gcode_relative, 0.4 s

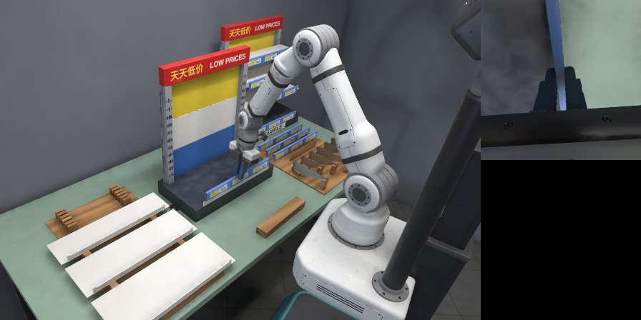R 514 -86 107, 3 13 -99, -98 21 0, 9. Base. Camera -20 883 937, 40 -72 -57, -84 -53 8

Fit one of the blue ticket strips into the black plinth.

G91 G1 X1.8 Y-0.5 Z-13.6 A0.5 B0.2 C0.0 S0.0
